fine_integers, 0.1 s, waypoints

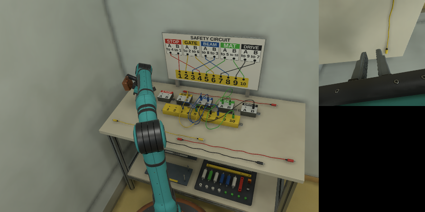R 571 371 170, -5 35 -94, -99 -15 0, 20. Base. Camera -440 -353 1150, 66 38 -66, 39 -91 -14
57119,37078,17050,-21793,18758,3945,1953,0,0,0

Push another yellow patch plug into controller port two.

52165,44031,15202,-19297,18009,6292,1885,-23,-11,0
